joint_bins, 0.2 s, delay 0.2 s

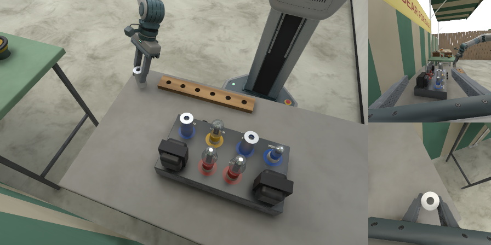R joints 96 73 -113 117 -121 66 -102, 576 -488 71, 37 -17 -91, -44 -90 -1, 41. L joints 32 40 4 82 117 -83 125, 660 339 254, 32 -94 -7, -94 -33 11, 128. Torso joints 647. Base. Camera 1045 -39 701, -47 -25 -85, -44 90 -2

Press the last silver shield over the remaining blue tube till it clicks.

129 128 129 129 130 130 127 3 128 128 128 128 128 128 128 255 128 128 128 128
